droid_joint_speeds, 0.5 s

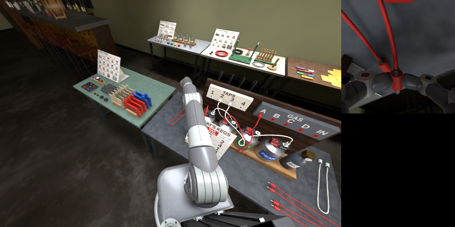R joints 9 81 -7 35 -37 71 -24, 808 -260 822, 1 -39 -92, 100 3 0, 11, tips 0 -19 157, 30 95 177, 0 14 161, -30 101 174. Torso joints 804. Base. Camera 15 142 1668, 62 -12 -77, -19 -98 0

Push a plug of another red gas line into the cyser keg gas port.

[0.00, 0.00, 0.00, 0.00, 0.00, 0.00, 0.00, 1.00, 0.000, 0.000, 0.000, 0.000, 0.000, 0.000, 0.000, 0.000, 0.000, 0.000, 0.000, 0.000, 0.000, 0.000, 0.000, 0.000]
